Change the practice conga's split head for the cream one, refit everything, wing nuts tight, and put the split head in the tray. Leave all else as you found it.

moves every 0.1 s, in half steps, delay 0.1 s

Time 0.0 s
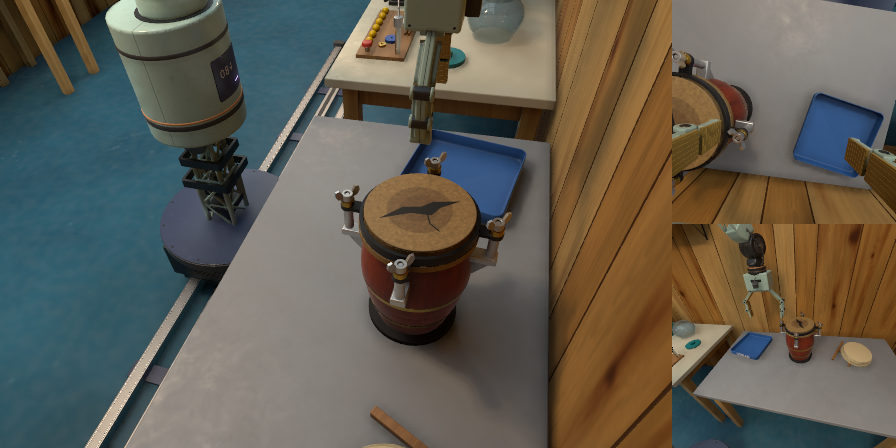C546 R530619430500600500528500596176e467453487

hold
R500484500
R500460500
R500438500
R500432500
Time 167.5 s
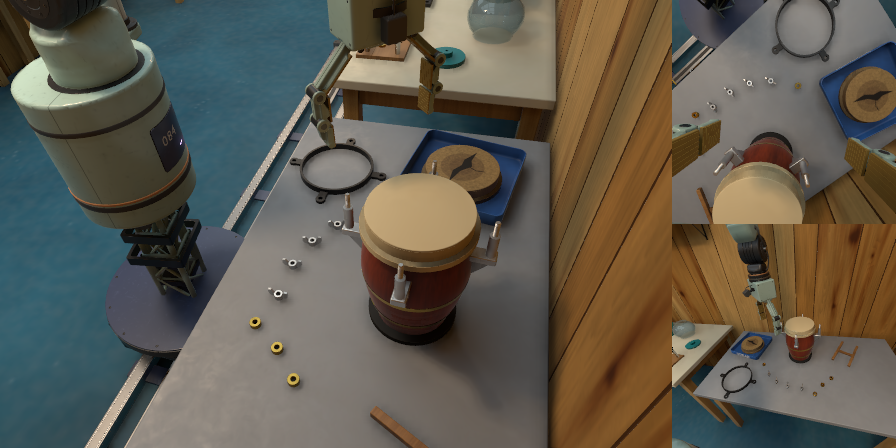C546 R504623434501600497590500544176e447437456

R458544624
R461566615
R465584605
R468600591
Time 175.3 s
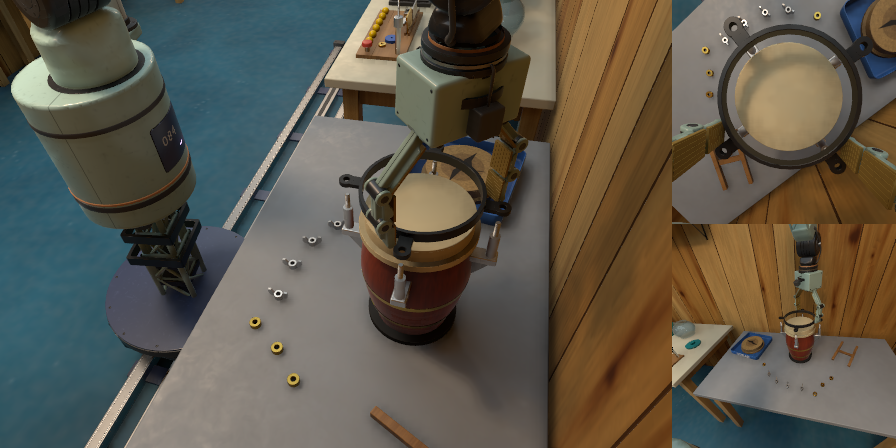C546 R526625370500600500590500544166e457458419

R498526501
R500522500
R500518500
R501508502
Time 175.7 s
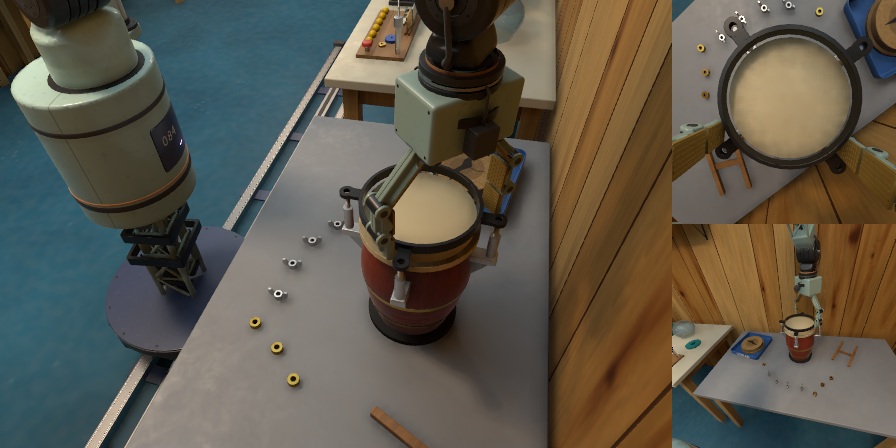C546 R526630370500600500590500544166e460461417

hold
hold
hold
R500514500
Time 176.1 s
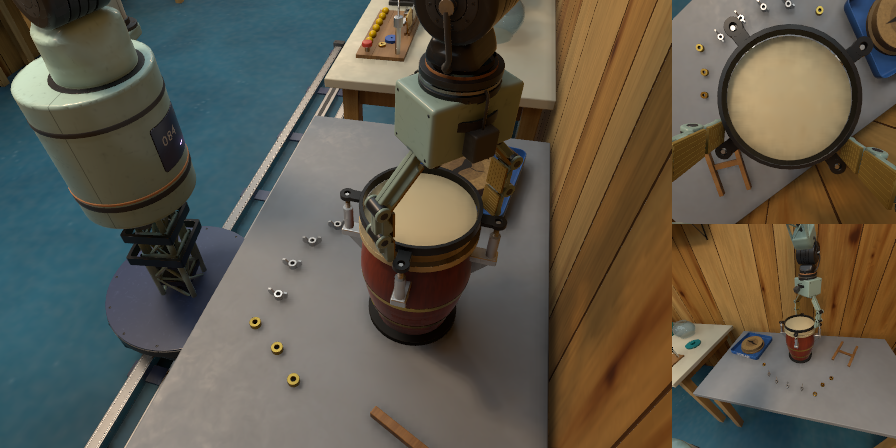C546 R527631370500600500590500544166e460461417

R500526500
R500532500
R498520501
hold
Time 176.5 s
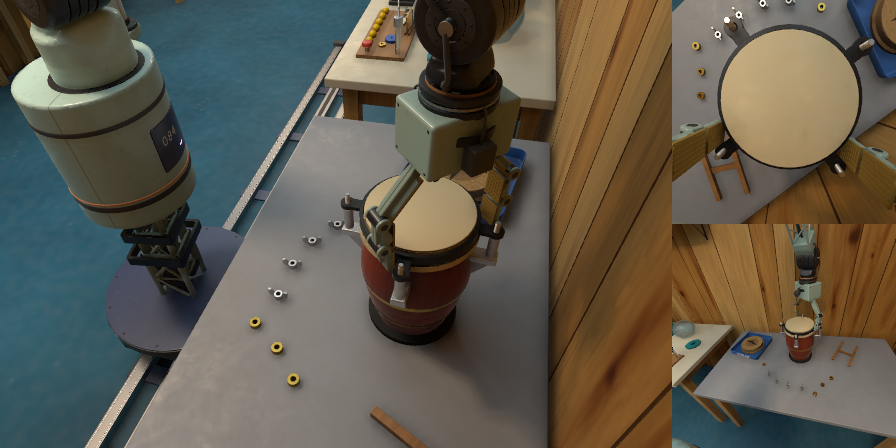C546 R526636370500600500590500543166e462464416

R500504500
hold
hold
R500502500
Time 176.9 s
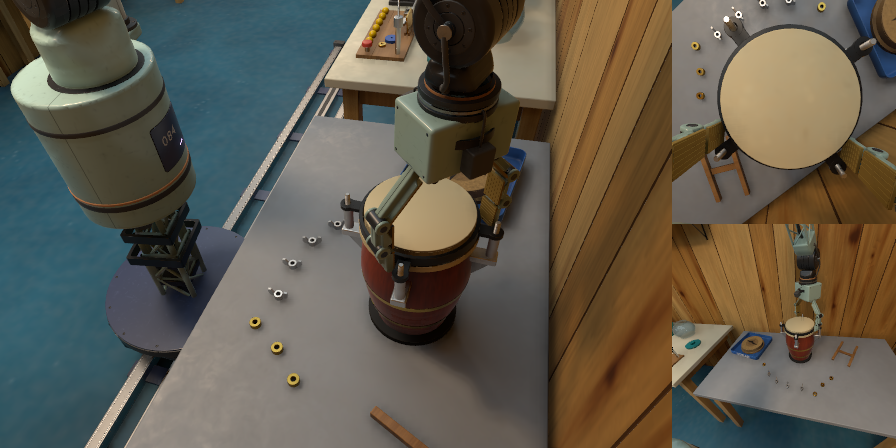C546 R526636370500600500590500543167e462464415

R500504500500500500510
hold
hold
hold
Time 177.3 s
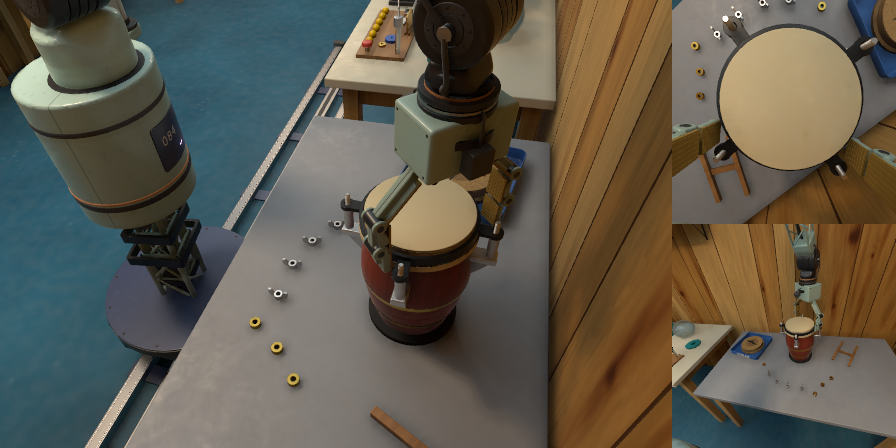C546 R526637370499600500590500543176e462465415

hold
hold
R500480500
R500458500
R500436500
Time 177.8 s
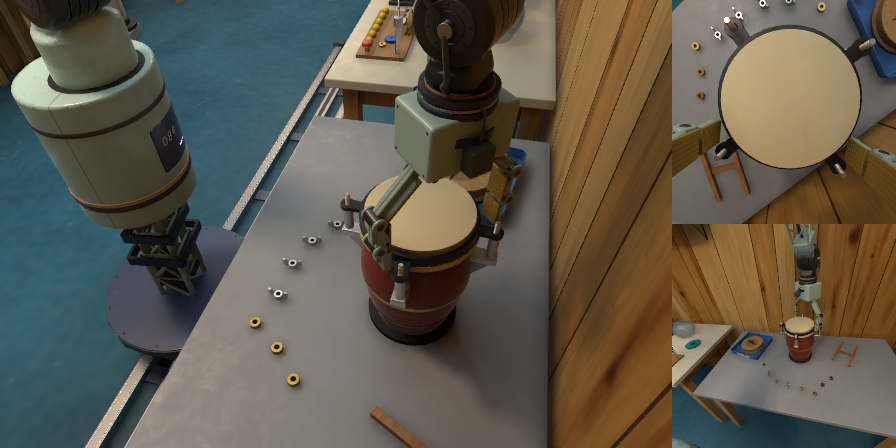C546 R526631370500600500590500543176e461462416

R496430500500502500460
R478430502500510500460
R448436504500522500460
R412462506500534500460
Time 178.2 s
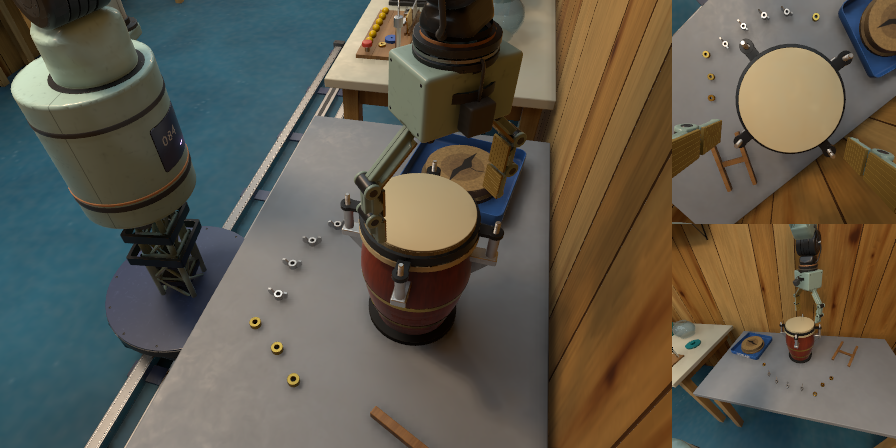C546 R522619371500600499593500536162e452453421

R380486509501540502460
R364500510503544501460
R362500510502544503460
R362500510502544503460
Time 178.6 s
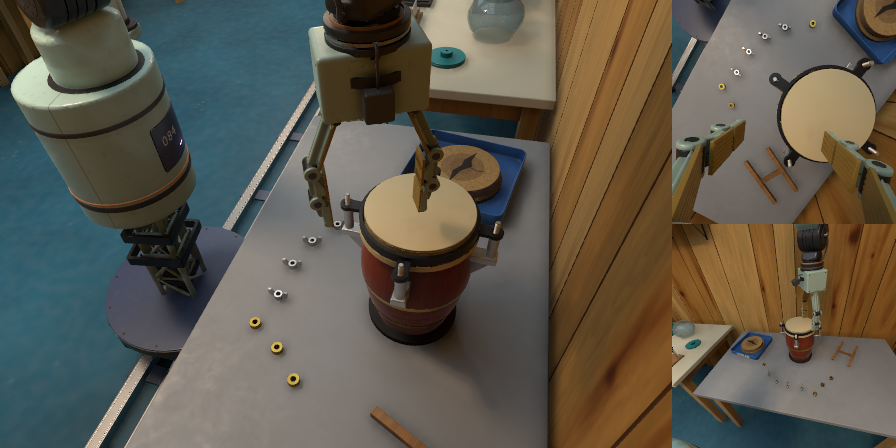C546 R495617372502600499600498507104e436442422

R364500510502544503460
R364502510502544503460
R365508512502544506464
R372530510502544506500
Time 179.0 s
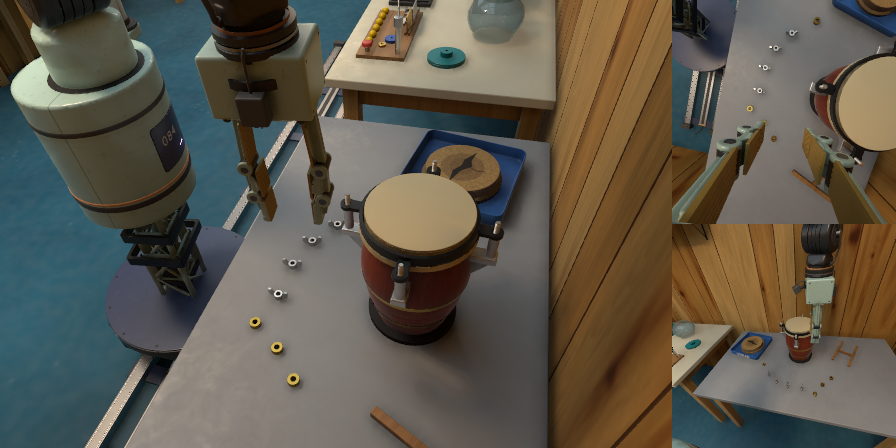C546 R467618374503600500597497475046e421435423

R385556509502544506500
R413590505502544506500
R444614505502544506500
R471632502500542504500
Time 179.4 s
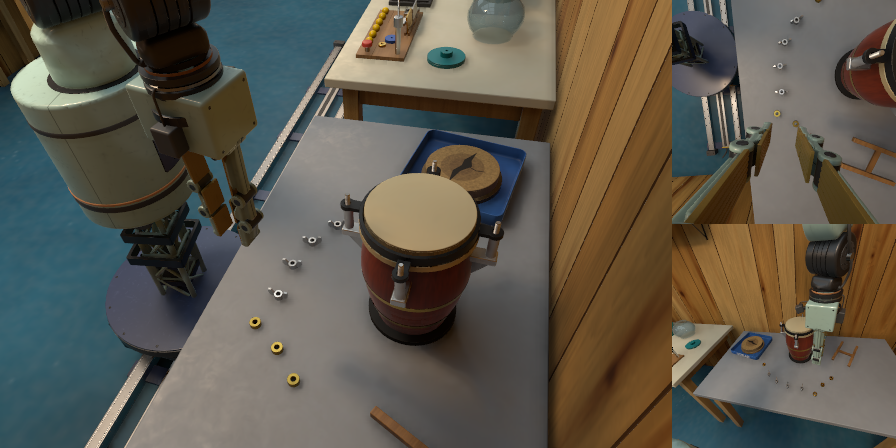C546 R449634375502600500584499446039e420440411

R487638501500544504500
R496636500499544503500
R498630501498540501500
R497616502497524499500
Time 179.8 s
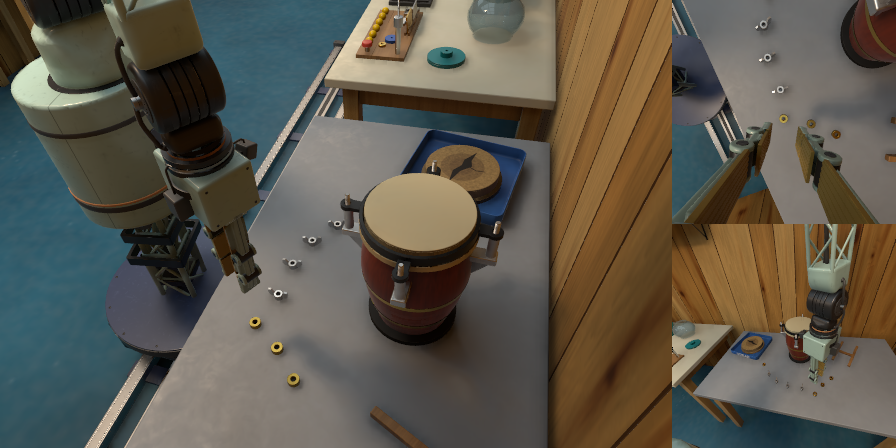C546 R447662376500600501563501423039e435461391

R498600501497510499500
R500578500
R500560500
R500532500
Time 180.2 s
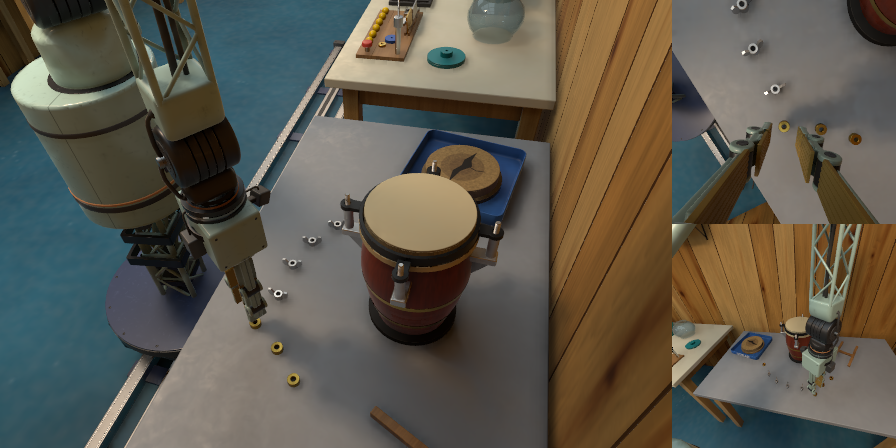C546 R446680376500600500560500420039e443477381

R500512500
hold
hold
R500526500
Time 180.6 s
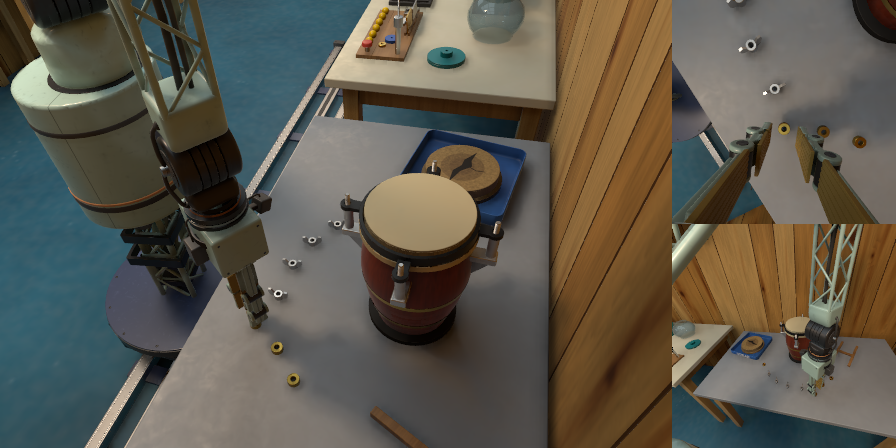C546 R446681376500600500560500420039e444478380

R500548500
R499554498
R500536500
R500518500
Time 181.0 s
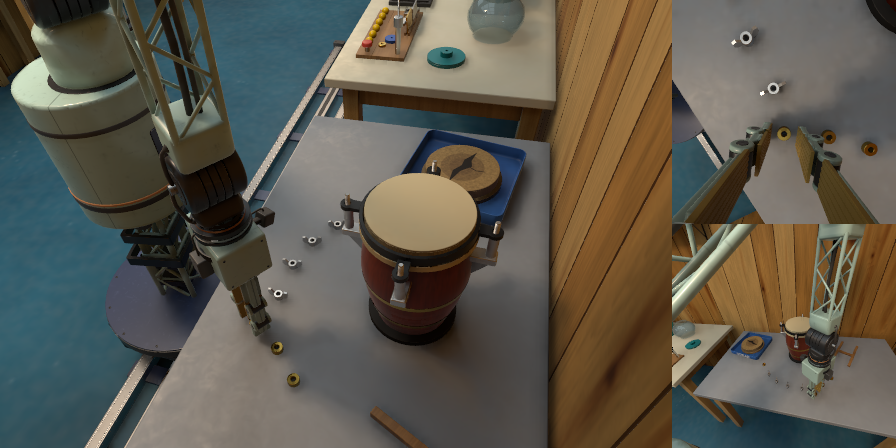C546 R446690376500600500560500420039e447487375

hold
hold
R500500500500500500472
hold
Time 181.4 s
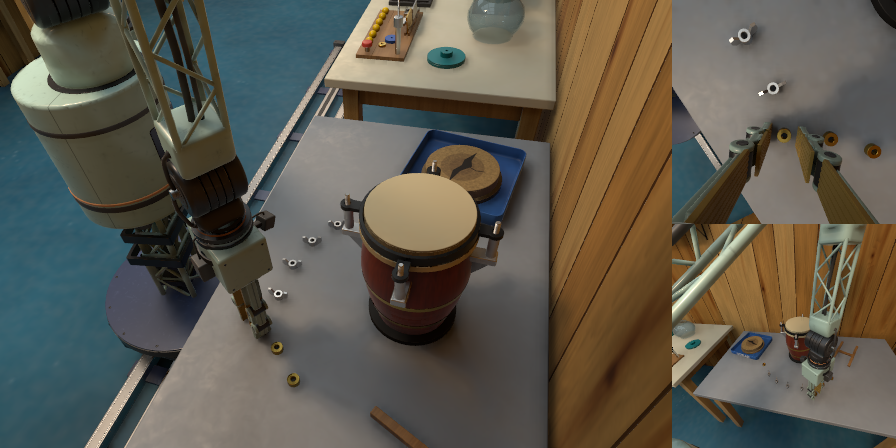C546 R446691376500600500560500420033e447488374

hold
hold
hold
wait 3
R500466500500506500500
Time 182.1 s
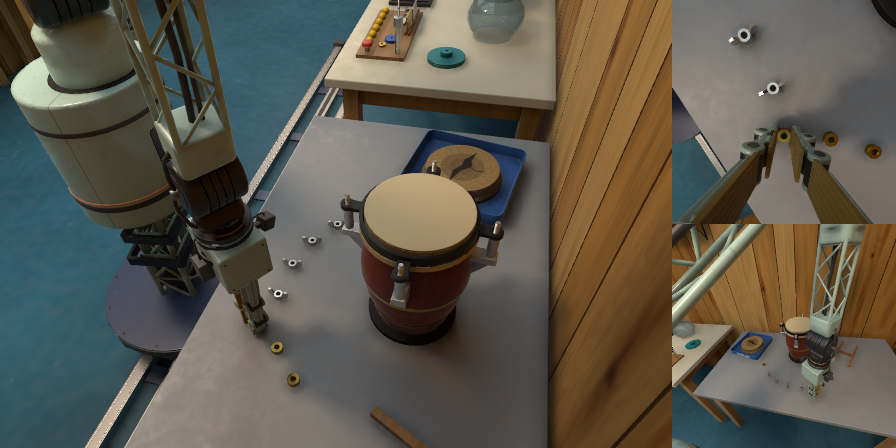C546 R446691376500600500560500420019e448488374

R503432501500512500500
R510398505500512500500
R521390508500512500500
R527380513503520501500
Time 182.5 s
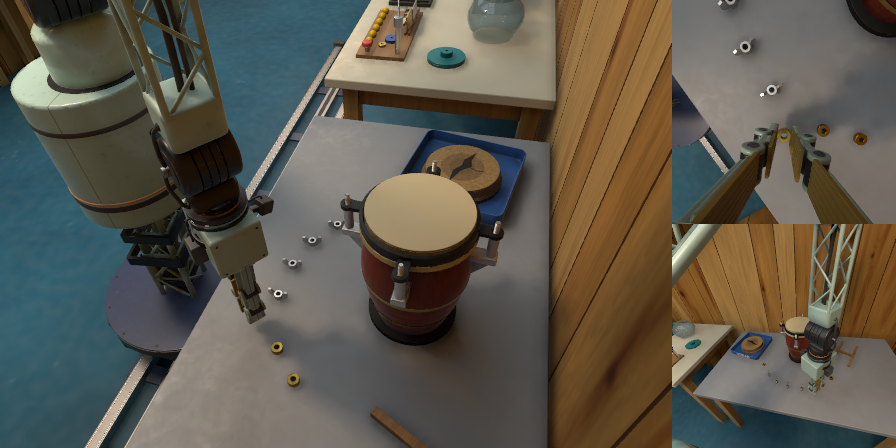C546 R448676376500600499554499416019e441471385

R532378513503528501500
R535378514503534501500
R533378515503540501500
R536378515503544501500
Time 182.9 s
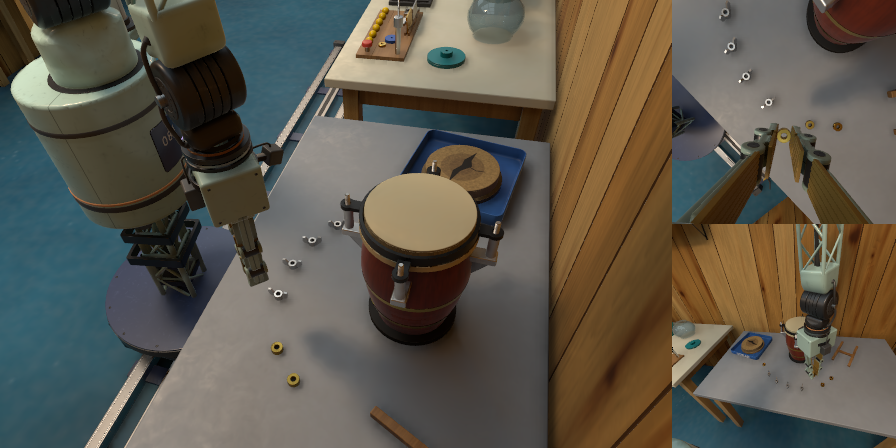C546 R454651379501600499535499406019e433450405

R538380516503544501500
R548384519503542501500
R558396525503542501500
R578420533503542501500
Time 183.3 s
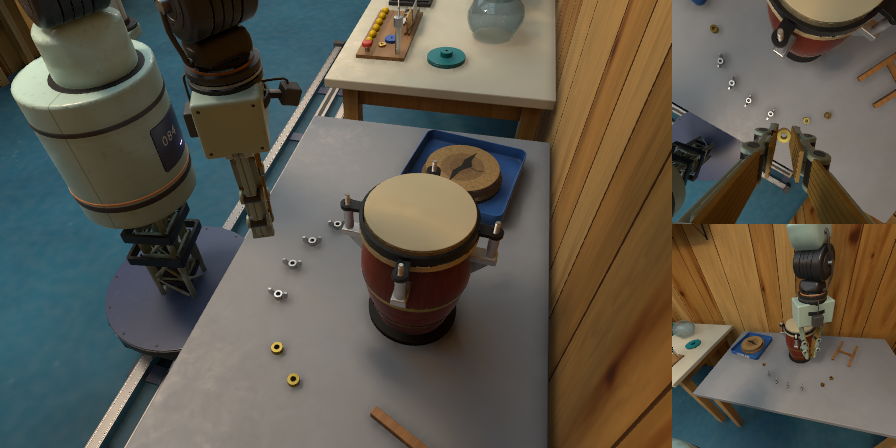C546 R463626383500600499505499400019e424436424

R593446538502540499500
R593474538502534499500
R584494535502530499500
R565510528502524496500
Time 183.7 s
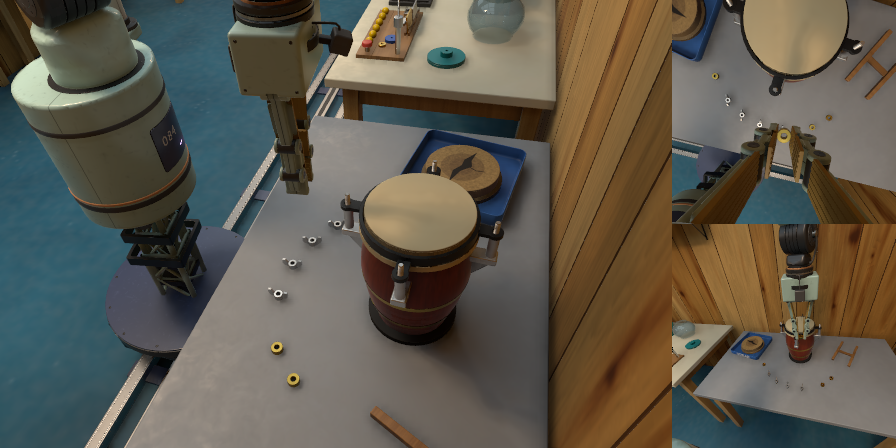C546 R480616390499600499478499402019e430435433

R545514519502518496500
R523512509502510496500
R509506504501504497500
R501502502
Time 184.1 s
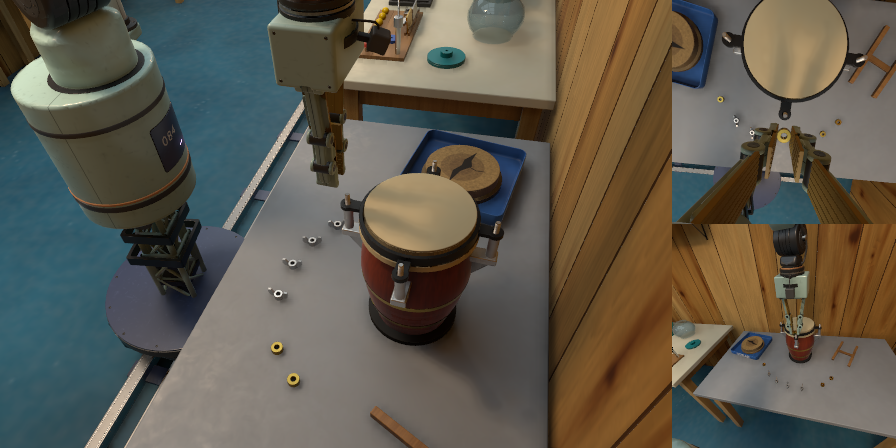C546 R488618393499600500467500405019e434437433

hold
R502502499
R511506495
R522512491
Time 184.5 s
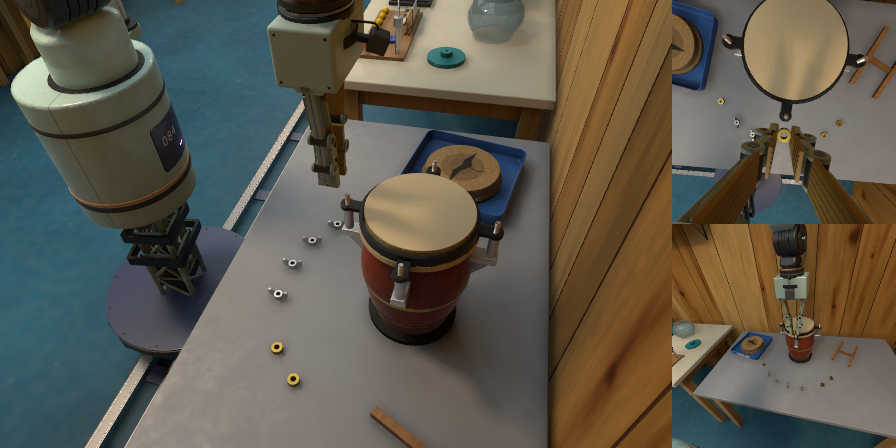C546 R489618393500600500467500406019e435437433

R527514490
R523512492
R512516497
R505522497
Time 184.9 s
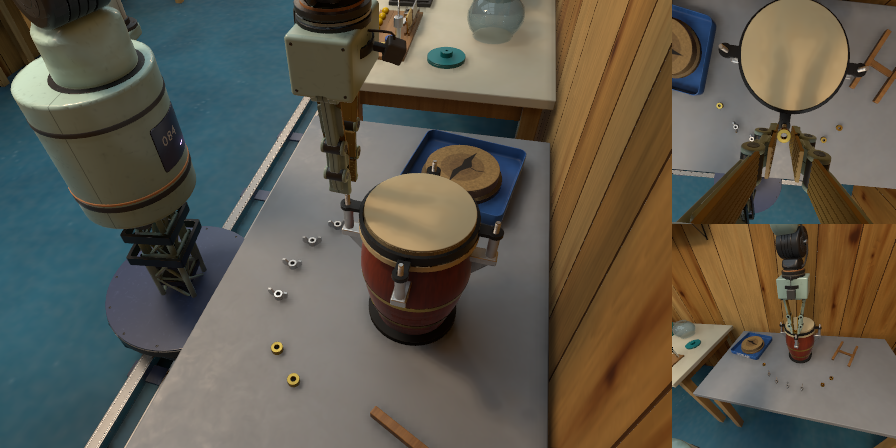C546 R493621392499600500467500406019e439440431

R501522497
R499518498
R498512501
hold
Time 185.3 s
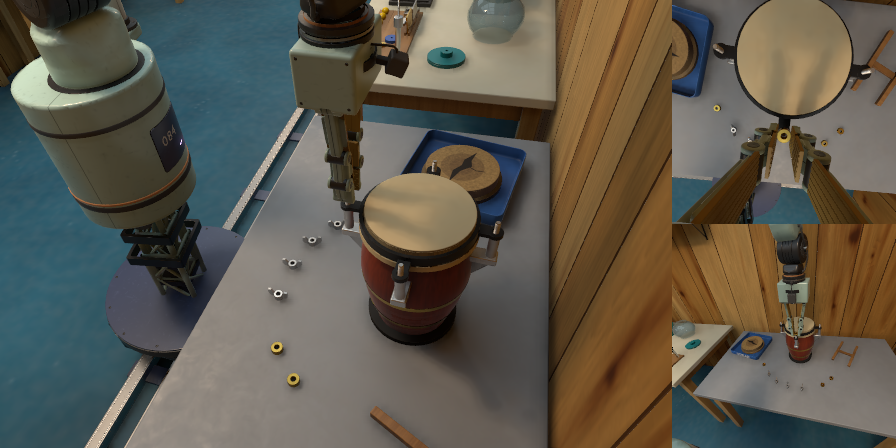C546 R493625391500600500467500405019e441442429

hold
hold
R500510500
R500518500
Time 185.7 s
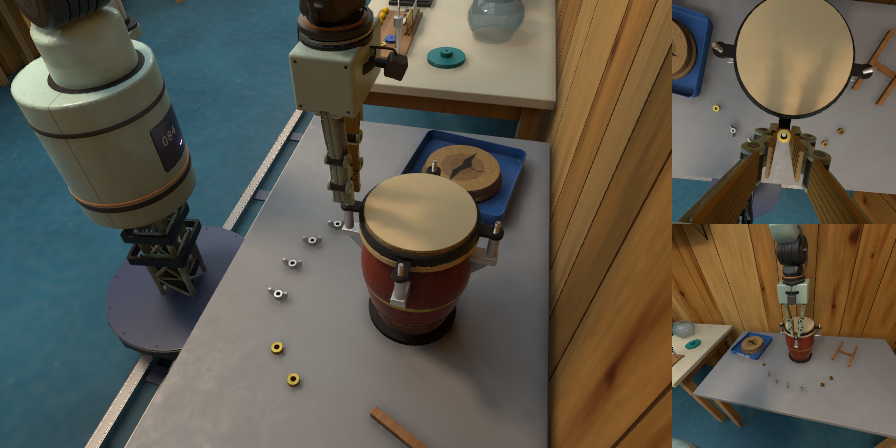C546 R493626392500600500467500406019e441442429

R500522500
R500514500
R500508500
hold
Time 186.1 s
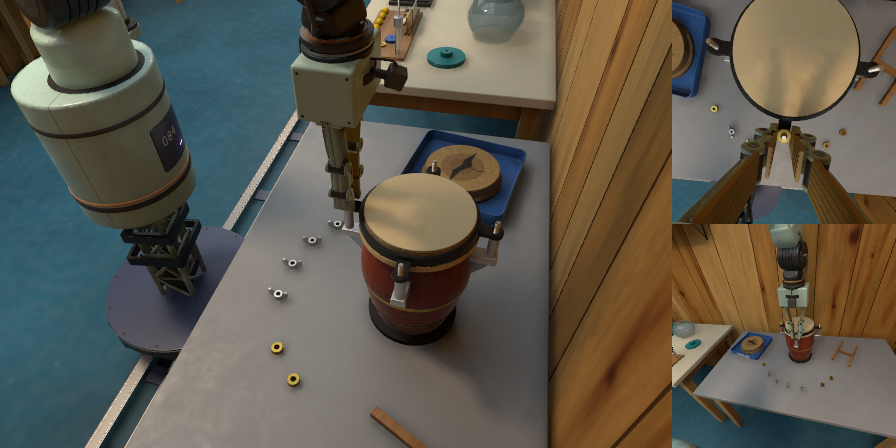C546 R493629391500600500467500406019e443444427

hold
R500502500500500500516
hold
hold
hold
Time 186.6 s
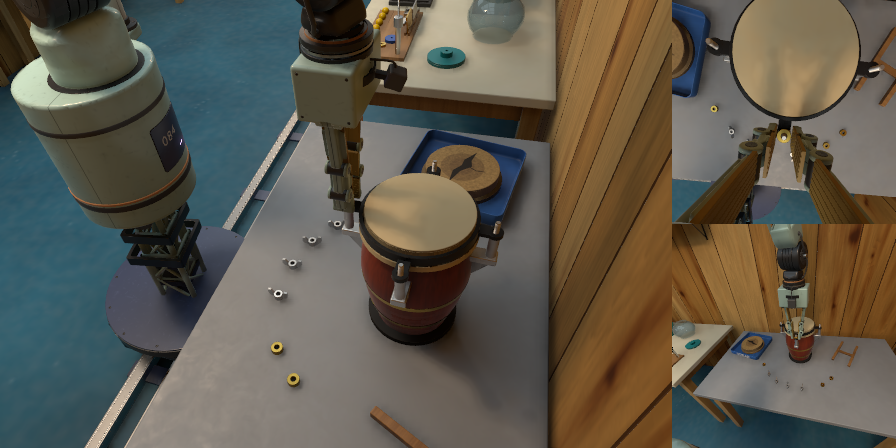C546 R493630391500600500467500405035e443444427

hold
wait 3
R498464497500494500500
R493432488500486500504
R470428453500470500500
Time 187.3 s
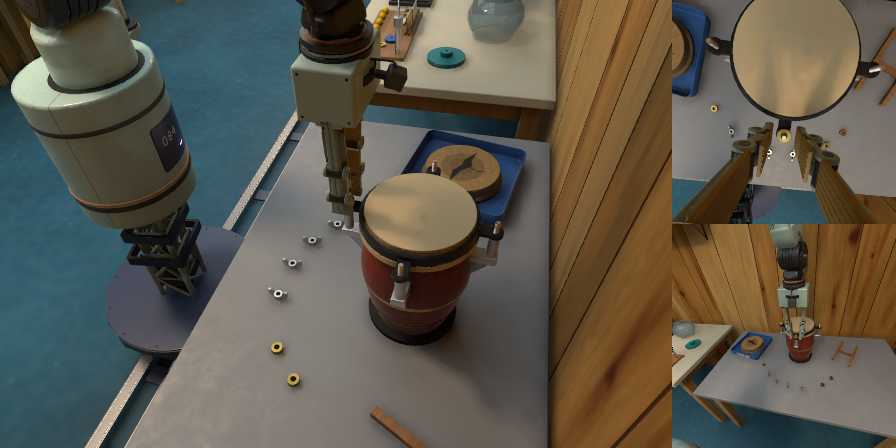C546 R493625391500600500470500405036e439440430

R448460414500456500500
R434488385503448501500
R428502382501448502500
R433530386498448501500
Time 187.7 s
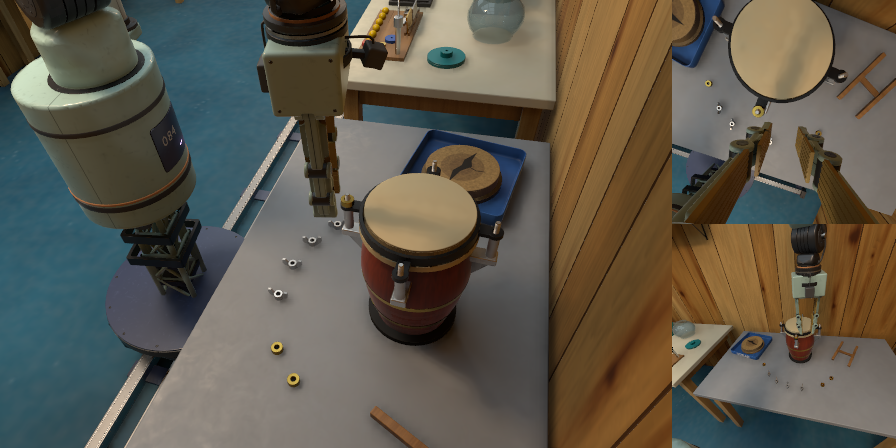C546 R483617373501600501501501400040e429439420

R436556396497446502500
R448588417497446502500
R463614438497448502500
R474630459496448500500
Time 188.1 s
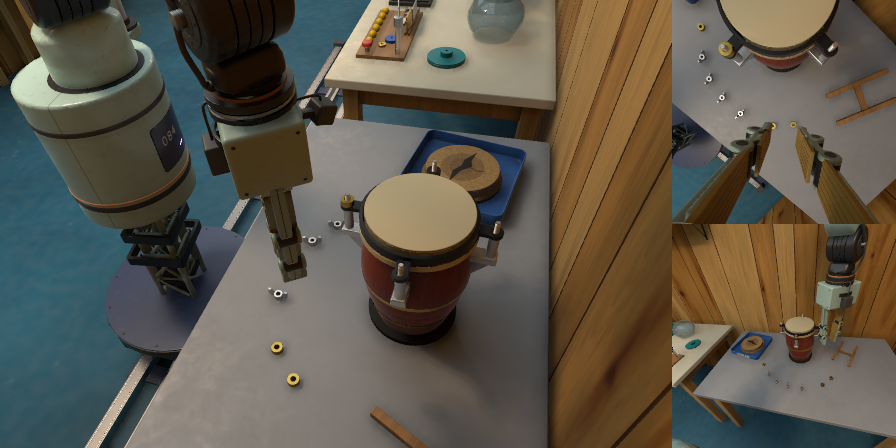C546 R471631354501600502538502408040e430451401

R483636473494448502500
R485636481494448502500
R489632483496450500500
R489620486496454498500
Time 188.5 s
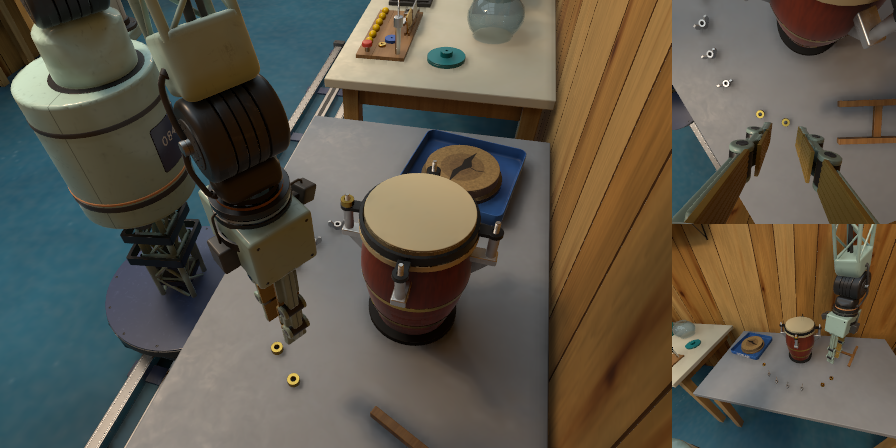C546 R467661348500600502572502431040e438469385

R494604490496460498500
R495584496497472499500
R499562498497484499500
R500534500497492499500
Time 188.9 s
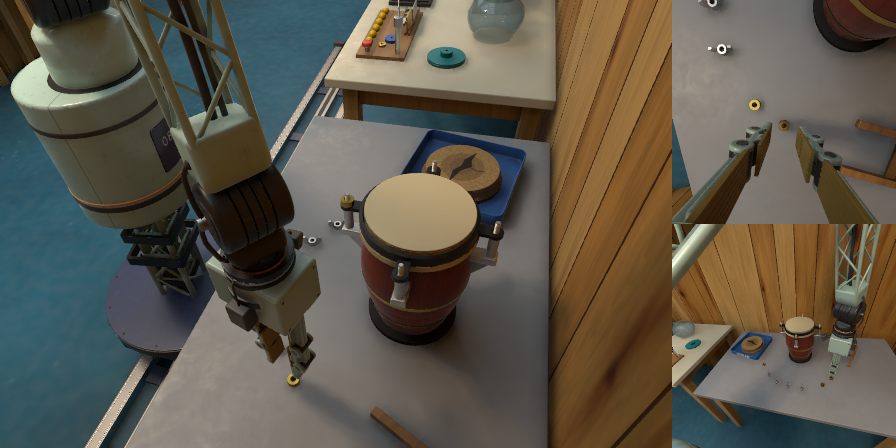C546 R466678346500600502585501447040e444483376

hold
hold
R500500500
R500506500
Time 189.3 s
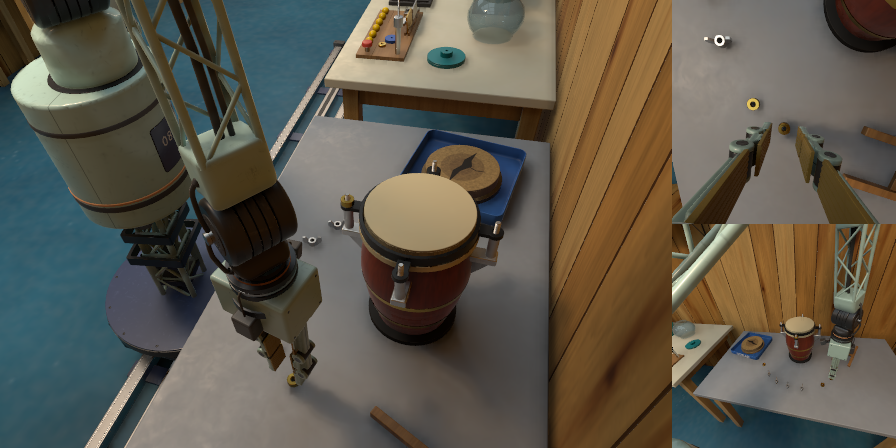C546 R466681346500600501586500449040e444484375

R500528500
R500548500
R500552500
R500536500
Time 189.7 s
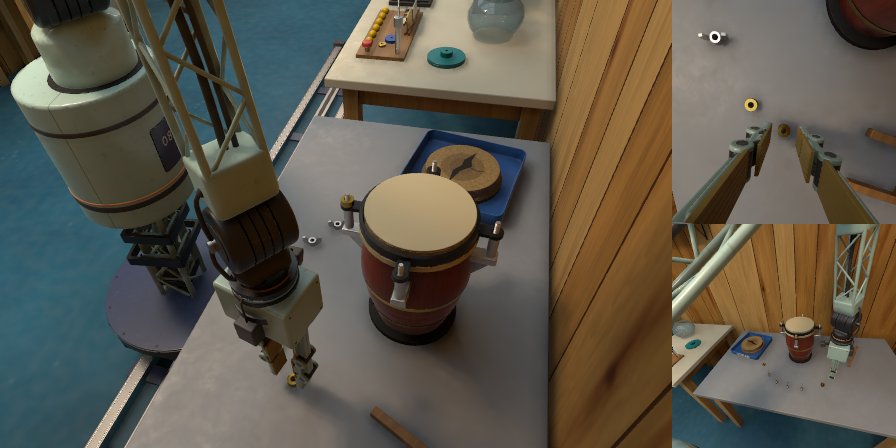C546 R466688346500600501586501449040e447490372

R500518500
hold
hold
R500500500497500499472
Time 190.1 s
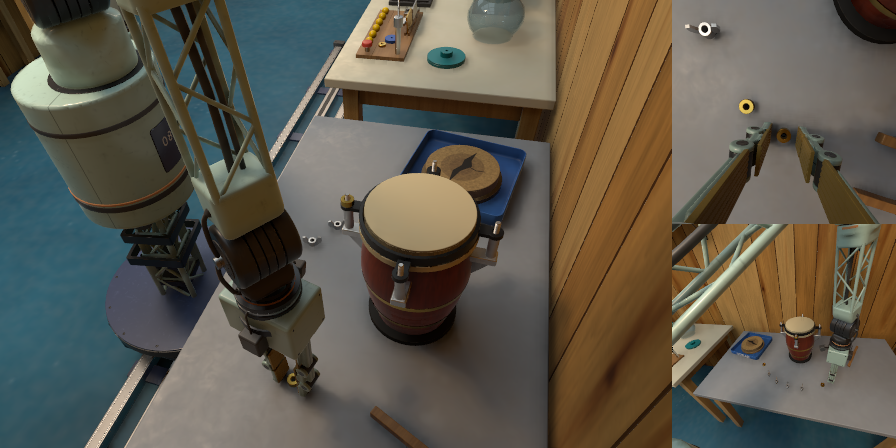C546 R466691346500600501586500449040e448492371

hold
R500500500500500500500
hold
hold
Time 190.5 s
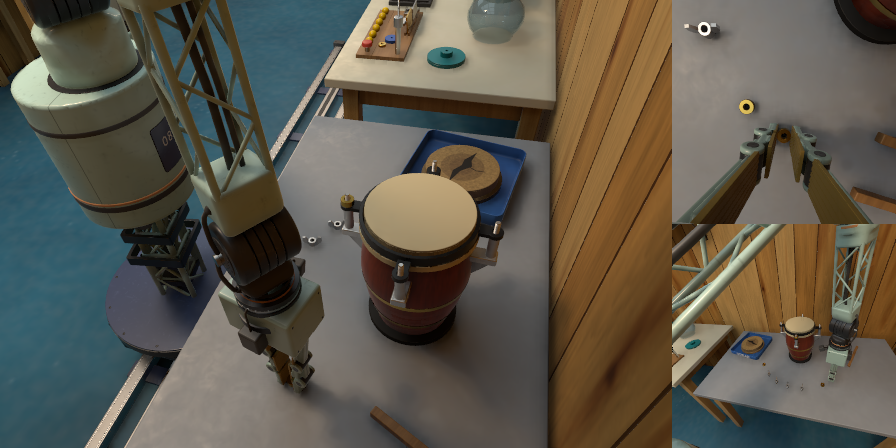C546 R466691346500600500586500449019e448492371

hold
hold
hold
R500464500500492500500
R503426501500484500500
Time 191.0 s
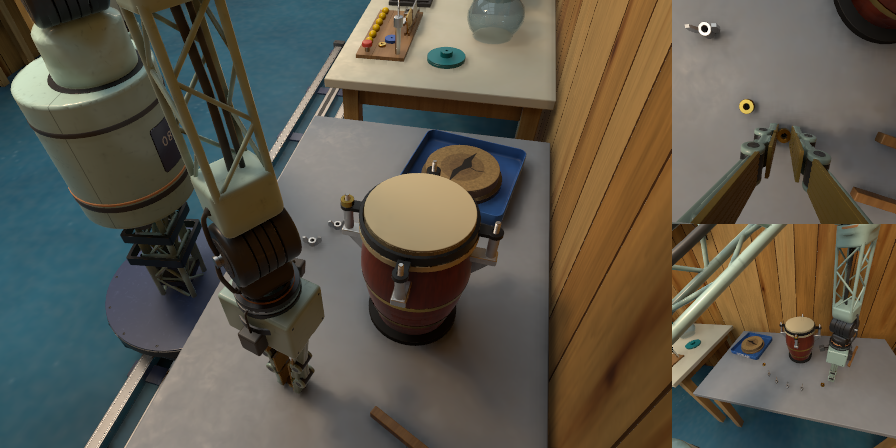C546 R466686346500600500588499452019e447491372

R507388503500472500500
R511378502501460502500
R513368506502454503500
R517364504503452501500
